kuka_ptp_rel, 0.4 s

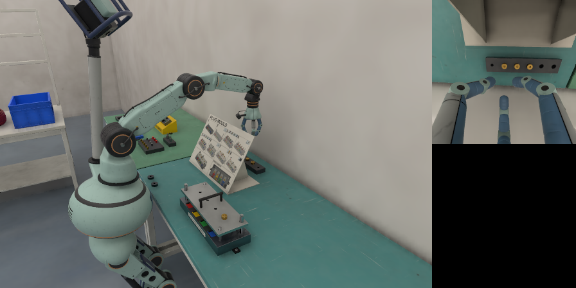R joints -2 49 47 -1 76 -60, 652 22 202, 0 -1 -100, 47 89 -1, 35, tips 0 -26 147, 22 13 146, -22 13 146. Torso joints 280. Base. Camera -199 -1156 765, 44 81 -39, 88 -48 -2

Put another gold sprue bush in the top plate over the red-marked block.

PTP_REL {A1 -2.79, A2 6.01, A3 -1.98, A4 -0.43, A5 -4.14, A6 4.11}
GRIP(35.5)
